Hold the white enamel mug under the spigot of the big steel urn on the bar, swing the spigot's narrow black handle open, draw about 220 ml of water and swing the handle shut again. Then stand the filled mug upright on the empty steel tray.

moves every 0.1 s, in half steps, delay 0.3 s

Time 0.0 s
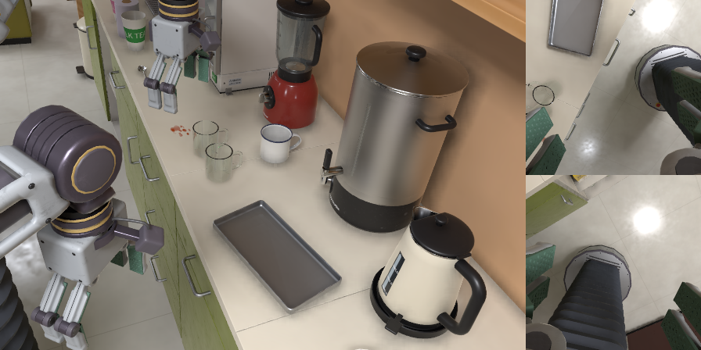C540 R461634343500600500463500407112e393590269 L472621447499600500463500407112e398562514

R496498498 L496496498
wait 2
L497498501501500498500
L499500502
L502500501499502497500e511508501
L504500500499502497500e511512504
L506500501500502496500e511512504
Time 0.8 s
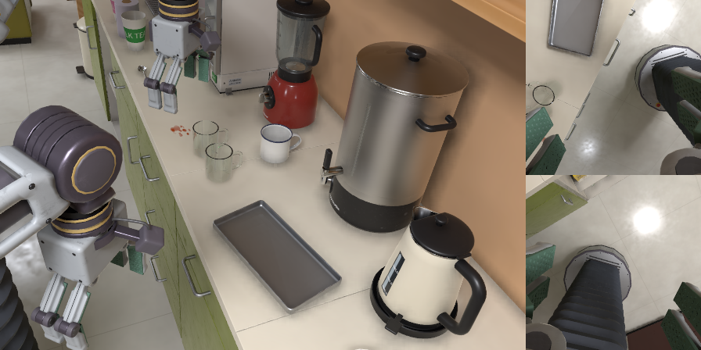C540 R461634343500600500463500407112e393590269 L472621447499600500463500407112e398562515

L506502501e514512503
L506502501501502494500e513514505
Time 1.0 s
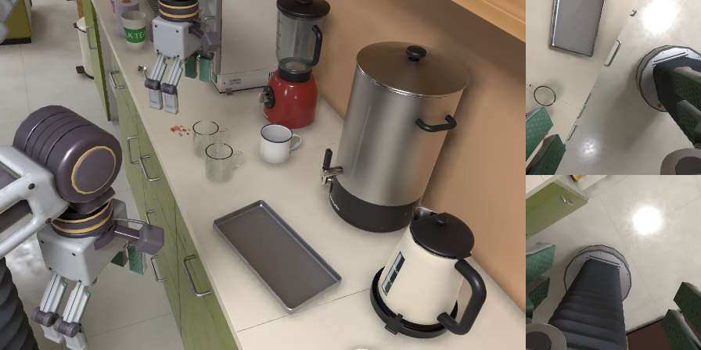C540 R461634343500600500463500407112e393590269 L473621447500600500463500407112e398563515

L508502502501502494500e513516505
L511502501501502494500e515520506
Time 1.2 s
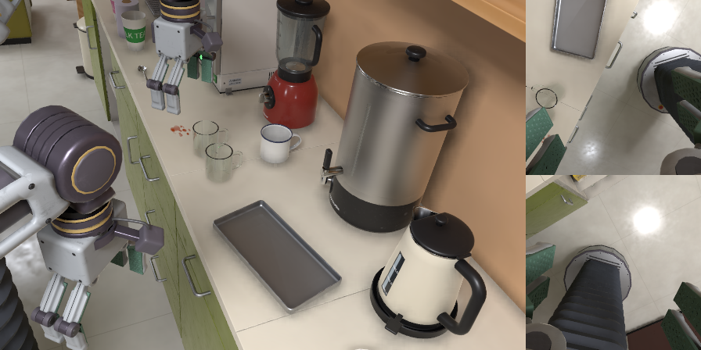C540 R461634343500600500463500407112e393590269 L474622447501600500462501407112e398564516

L512504502501502494500e518522505
L514506503500502491500e515522506
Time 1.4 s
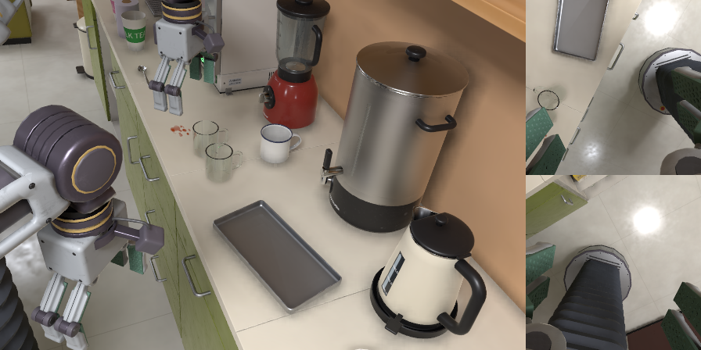C540 R461634343500600500463500407112e393590269 L475622447503600501462502408112e399566516

L514506503500502491500e514524508
L517504502501502489500e517528507
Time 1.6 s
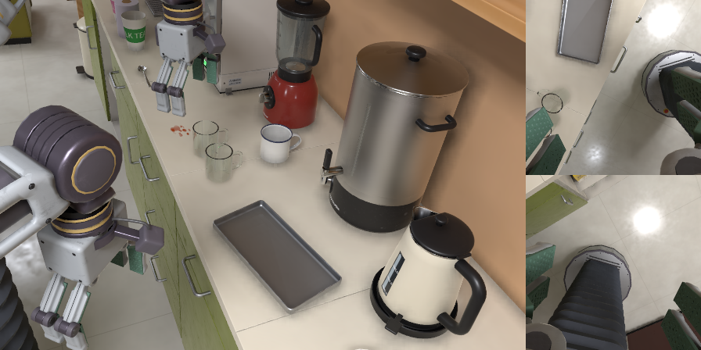C540 R461634343500600500463500407112e393590269 L476623447504600501461502408112e400568517

L518504501501502489500e519530506
L520506502501502489500e519532506
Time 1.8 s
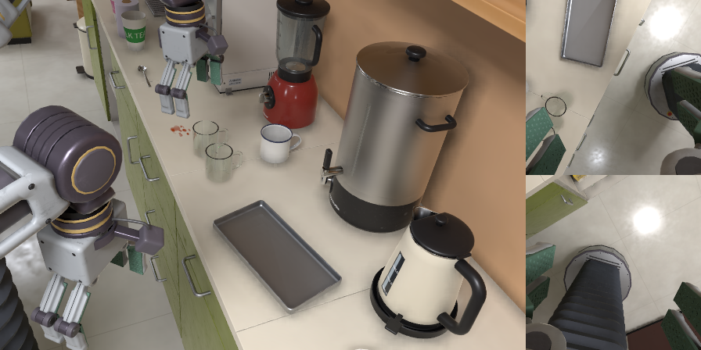C540 R461634343500600500463500407112e393590269 L478624448507600501460504408112e401570518

L521506503501502489500e519532506
L522506501500502488500e518536508
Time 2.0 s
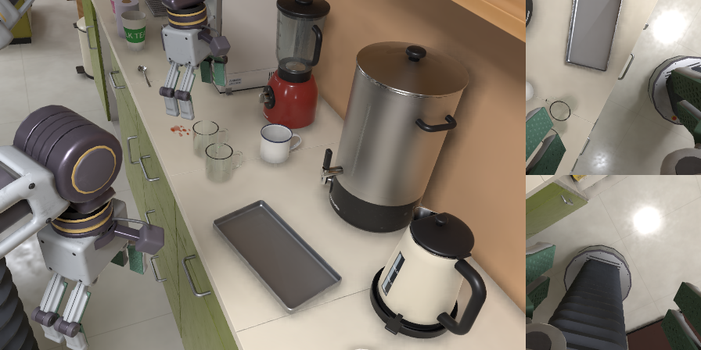C540 R461634343500600500463500407112e393590269 L480625448511599501460505409112e403573519

L524506502501502487500e519538506
L524506502501502487500e517540507
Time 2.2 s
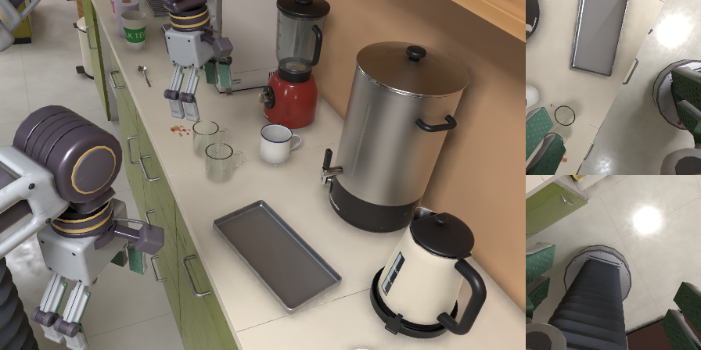C540 R461634343500600500463500407112e393590269 L482625448514599501460507409112e404577520

L525506500499500486500e518544505
L527504501500500484500e515544506
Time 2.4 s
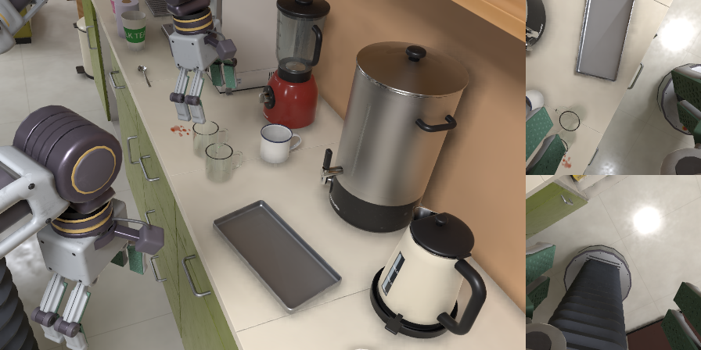C540 R461634343500600500463500407112e393590269 L485627448518598501459508409112e406581521

L527504501500500484500e517544502
L527504501500500484500e518546501
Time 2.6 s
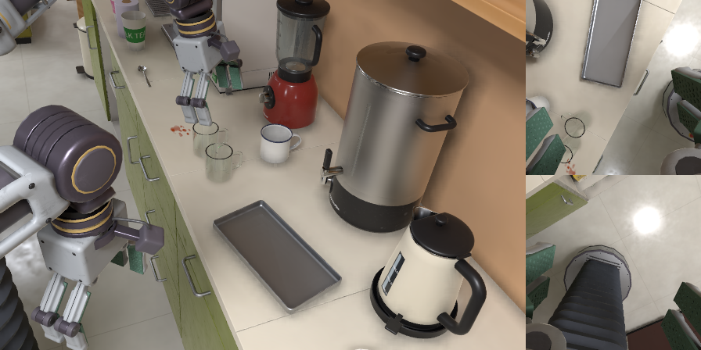C540 R461634343500600500463500407112e393590269 L489628449523597501459510410112e407585522

L530504500500498484500e518548501
L530504500498498483500e517548498
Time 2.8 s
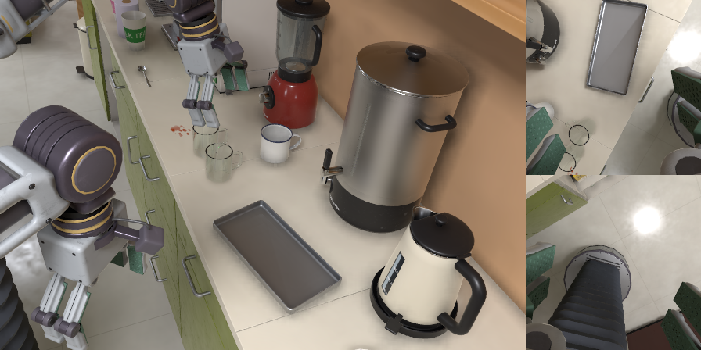C540 R461634343500600500463500407112e393590269 L492628449528596500459512409112e409590522

L529504502498496483500e514552499
L529500502496496482500e516554495
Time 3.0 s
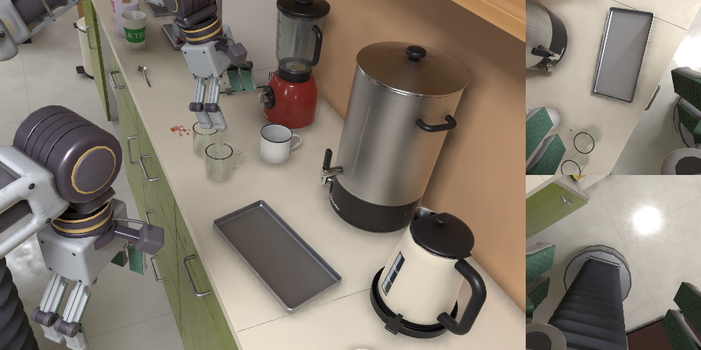C540 R461634343500600500463500407112e393590269 L495629449533594500460514409112e411595523

L529500502497496480500e514556492
L529502502497496480500e511554492
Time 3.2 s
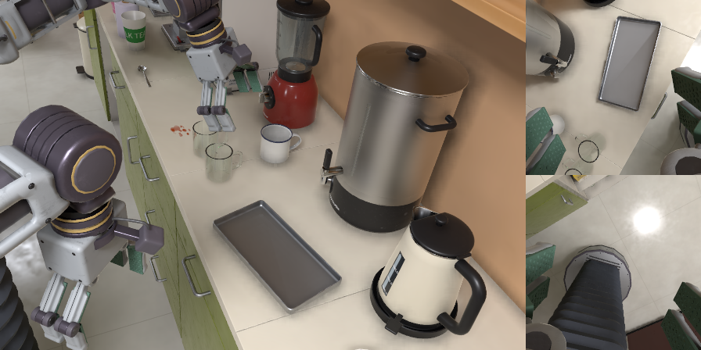C540 R461634343500600500463500407112e393590269 L498629449537593500461516409112e413601523

L529502502498494483500e511554492
L529498502496492482500e515554485
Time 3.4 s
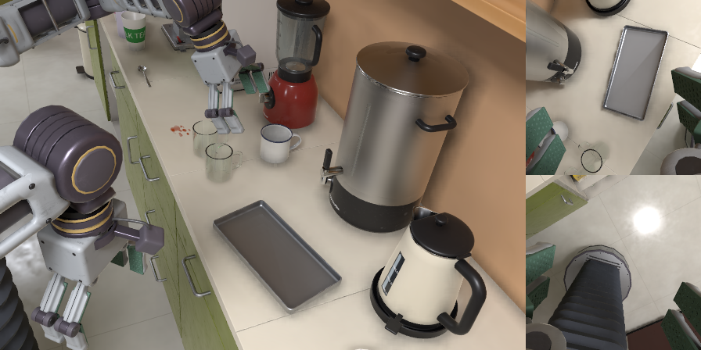C540 R461634343500600500463500407112e393590269 L502630448542591499463517408112e414607522

L526500503496492482500e509558487
L527498505497490480500e509562484
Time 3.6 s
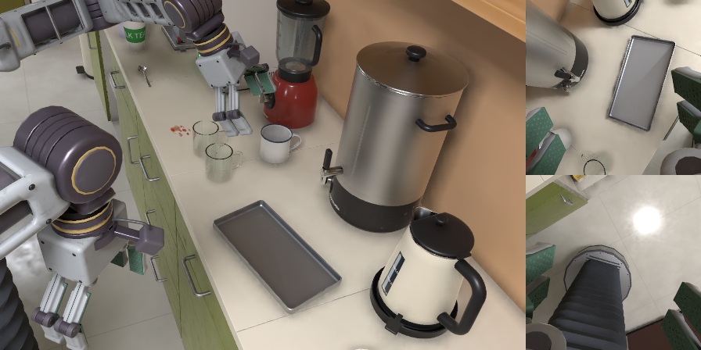C540 R461634343500600500463500407112e393591269 L506631448550587499466518408112e415614521

L527498505496490482500e512562479
L525496505496488482500e510564478
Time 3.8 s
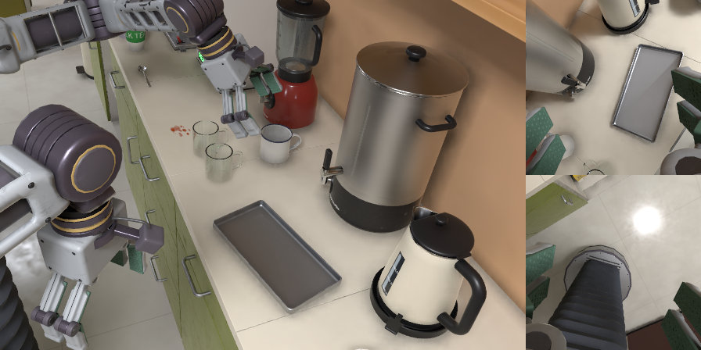C540 R461633343500600500463500407112e393590269 L509631449553585499469519407112e417619520

L524496506494488481500e510560474
L523498508494486481500e505564473
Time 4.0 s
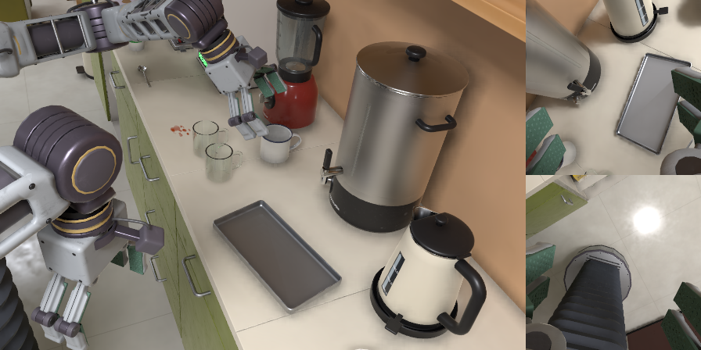C540 R461634343500600500463500407112e393590269 L513631449560580500474519405112e417626518

L519498511495484484500e508562468
L517498511495484484500e508560465
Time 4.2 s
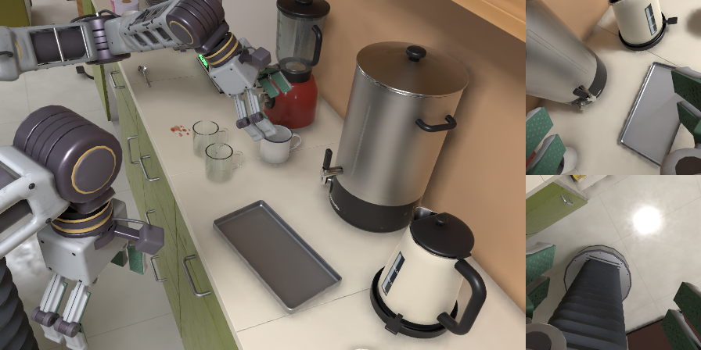C540 R461634343500600500463500407112e393590269 L516631450565576501479519404112e418632516

L517496511495484484500e506558464
L516496513493484483500e503560461
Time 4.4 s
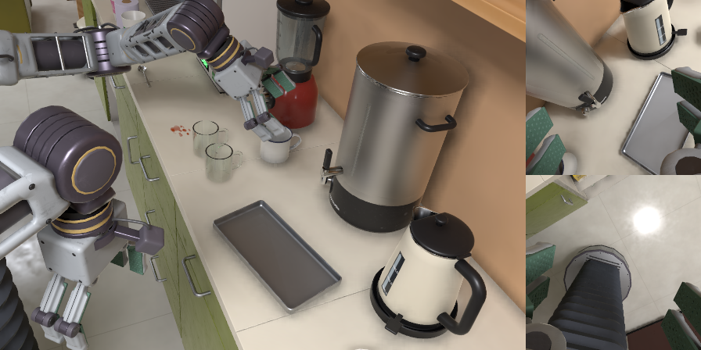C540 R461634343500600500463500407112e393590269 L519631450570572502485518403112e419639513

L514492517493482483500e503558456
L511492517493482485500e504554455
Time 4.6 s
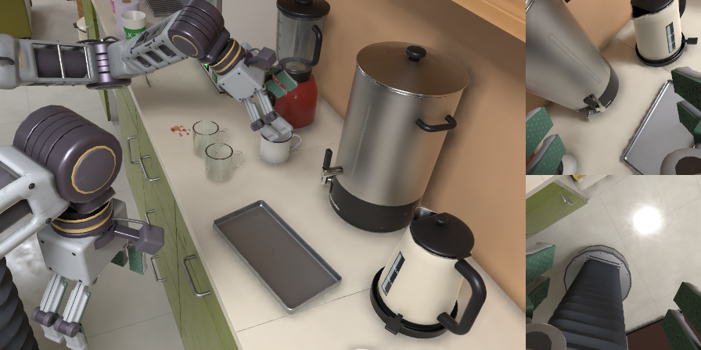C540 R461634343500600500463500407112e393590269 L521631452573568505491516402112e419645510

L512486520493482485500e505552453
L510482524493482485500e506548451
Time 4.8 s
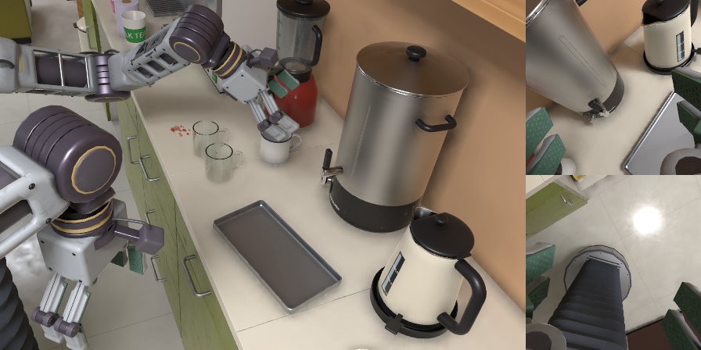C540 R461634343500600500463500407112e393590269 L523631453577564507498514401112e420652506

L508480527493482485500e506546448
L508476532491482484500e506544447
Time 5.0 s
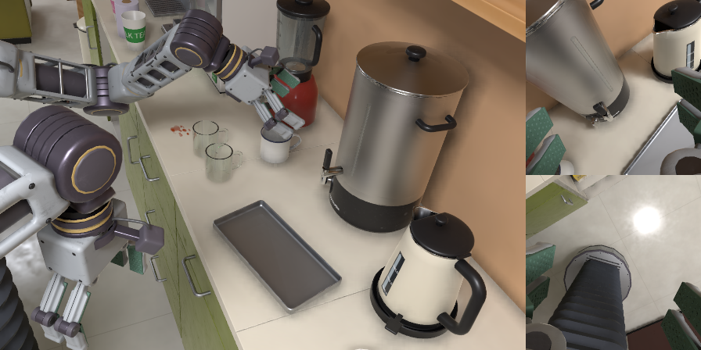C540 R461634343500600500463500407112e393590269 L525630455580560510505511401112e420657502

L506472535490484485500e507538445
L504470539490484485500e511534442
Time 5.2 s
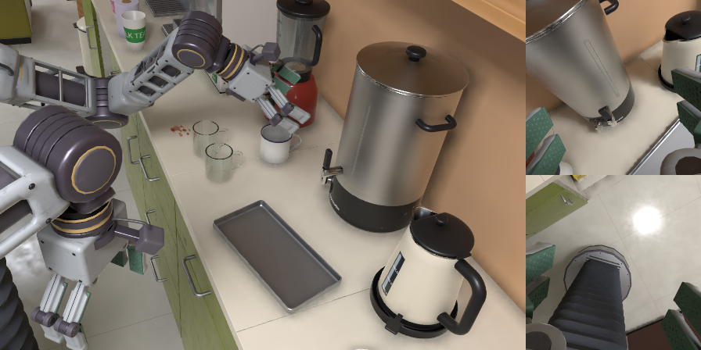C540 R461634343500600500463500407112e393590269 L527629458582556514511508401112e420663497

L502470542490484485500e512530440
L501472548489482487500e513528439
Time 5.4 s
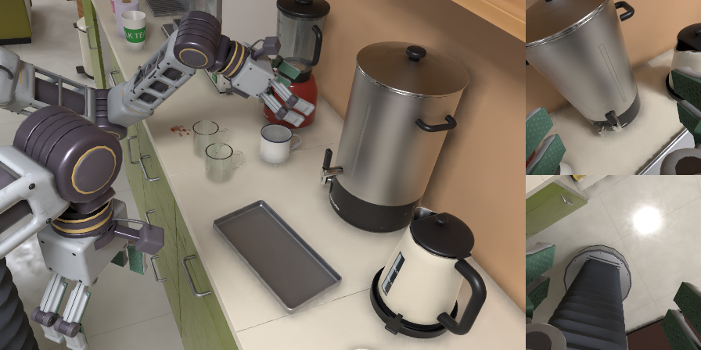C540 R461634343500600500463500407112e393590269 L528626461584552517518504402112e420667491

L500472550489482487500e513522439
L497476551488484489500e514518437
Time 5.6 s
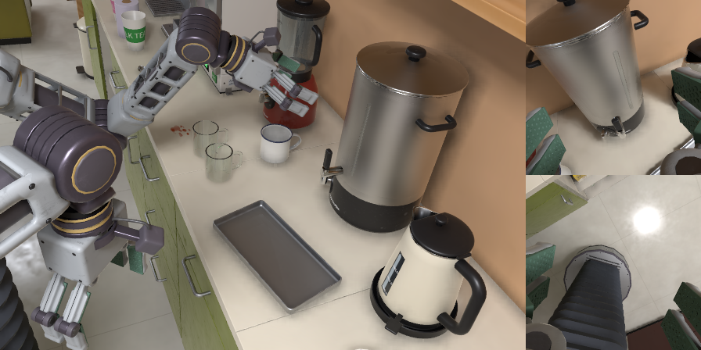C540 R461634343500600500463500407112e393590269 L529623465585548519523499403112e421671486

L494484552490484490500e514518437
L494488553489484492500e517514436
